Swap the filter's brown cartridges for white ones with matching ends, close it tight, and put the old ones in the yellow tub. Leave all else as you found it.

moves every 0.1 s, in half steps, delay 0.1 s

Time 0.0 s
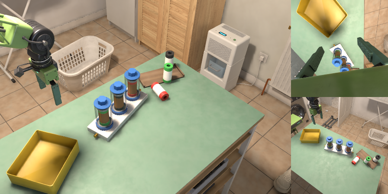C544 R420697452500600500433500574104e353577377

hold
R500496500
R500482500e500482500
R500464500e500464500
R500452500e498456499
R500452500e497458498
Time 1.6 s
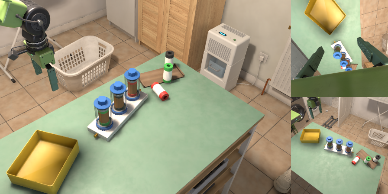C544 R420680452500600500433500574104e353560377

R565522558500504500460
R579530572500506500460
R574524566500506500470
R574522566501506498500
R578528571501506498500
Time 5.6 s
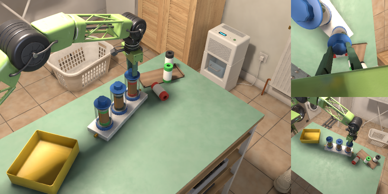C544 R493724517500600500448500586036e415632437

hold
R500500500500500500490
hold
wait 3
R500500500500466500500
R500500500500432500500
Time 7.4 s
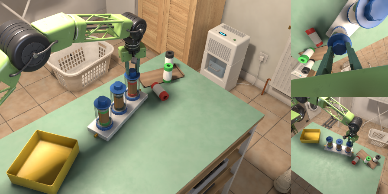C544 R493724517500600500419500442036e415632437

R498500499500420500500
R498500499500422500500
R498500499500422500500
R498500499500420500500
R498500499500420500500
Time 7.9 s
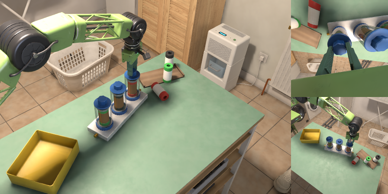C544 R493724517500600500482500402036e415632437

R498500499500420500500
R498500499500420500500
R498500499500420500500
R498500499500430500513
R498500499500460500500
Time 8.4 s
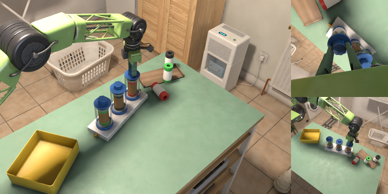C544 R493724518500600500548500412036e415632437

hold
hold
R500500500500512500500
R500500500500542500500
R500500500500568500500
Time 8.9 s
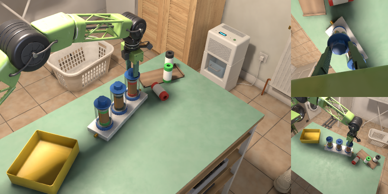C544 R493724517500600500551500414049e415632437

R500500500500578500500
R500500500500580500500
R500500500500580500500
R500500500500580500500
R500500500500580500500
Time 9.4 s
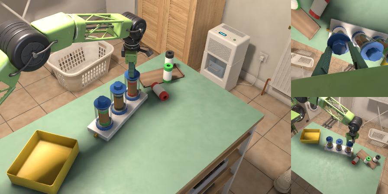C544 R493724517500600500478500402049e415632437

R500500500500580500500
R500500500500580500500
R500500500500580500500
R500500500500580500500
R500500500500580500500
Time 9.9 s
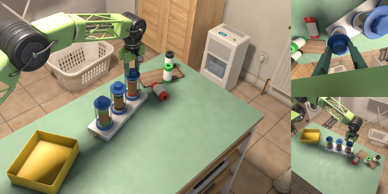C544 R493724517500600500416500445049e415632437

R500500500500580500500
R500500500500578500500
R500500500500578500500
R500500500500580500500
R500500500500580500500
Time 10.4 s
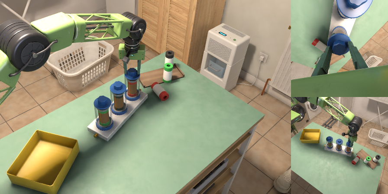C544 R493724517500600500404500527049e415632437

R500500500500580500500
R500500500500580500500
R500500500500580500500
R500500500500580500500
R500500500500580500500
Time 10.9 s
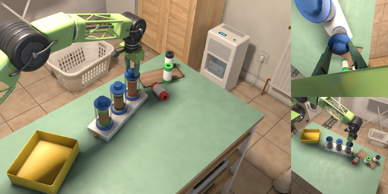C544 R493724517500600500443500582049e415632437

R500500500500580500500
R500500500500578500500
R500500500500578500500
R500500500500580500500
R500500500501580498500
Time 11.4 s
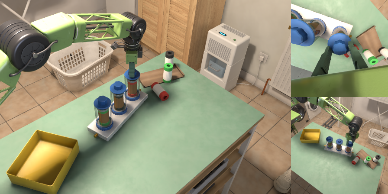C544 R493724517500600499516501599049e415632437

R500500500501580498500
R500500500502580501500
R500502500502580501500
R500500500500580500500
R499498502500580500500
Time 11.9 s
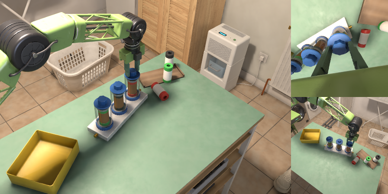C544 R493724517500600500585500553049e415631437

R500502500500580500500
R501502498500580500500
R500498500500572500500
R500500500500542500500
hold
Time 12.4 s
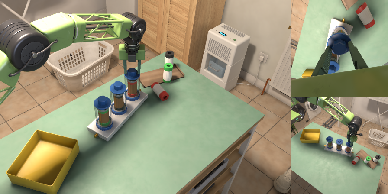C544 R493724517500600500600500492049e415631437

R500500500
R500500500500500500481
hold
hold
hold
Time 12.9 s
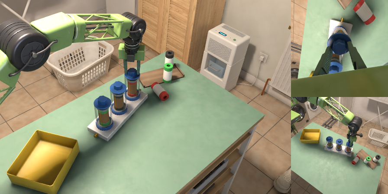C544 R493724517500600500600500490038e415631437

hold
hold
hold
R500500500500498500490
hold
R499500502500500500500
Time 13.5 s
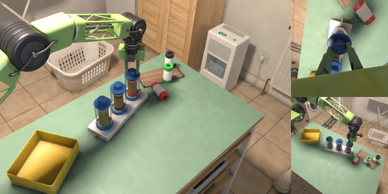C544 R493724517500600500600500491037e415632437

hold
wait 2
R500498500500466500500
R500498500500432500500
R499498502500420500500
R499498502500420500500
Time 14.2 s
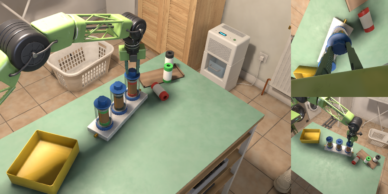C544 R493724517500600500592500539037e415632437

R499498502500420500500
R498498499500420500500
R498498499500420500500
R497498501500420500500
R497498501500420500500
